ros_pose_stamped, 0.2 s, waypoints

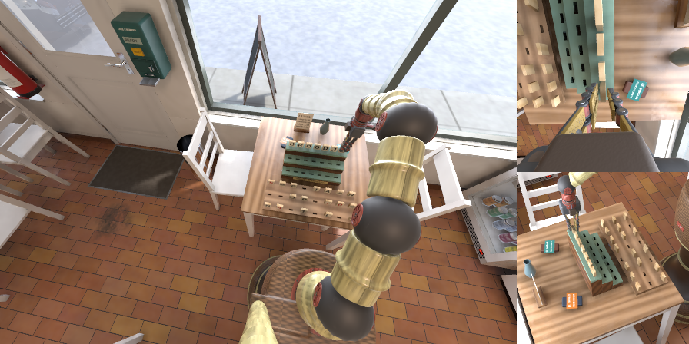R 754 -142 938, -1 0 -100, 100 0 -1, 19. Base. Camera 48 201 1757, 50 9 -86, 18 -98 0
pose: {position: {x: 0.7539, y: -0.1423, z: 0.9379}, orientation: {x: -0.706, y: -0.708, z: 0.003, w: 0.003}}
gripper: {position: 0.0191}
base: {forward: 0.0000, left: 0.0000, turn_left: 0.000}

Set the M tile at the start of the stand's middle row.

pose: {position: {x: 0.7543, y: -0.1428, z: 0.9489}, orientation: {x: -0.706, y: -0.708, z: 0.003, w: 0.003}}
base: {forward: -0.0001, left: 0.0000, turn_left: 0.000}
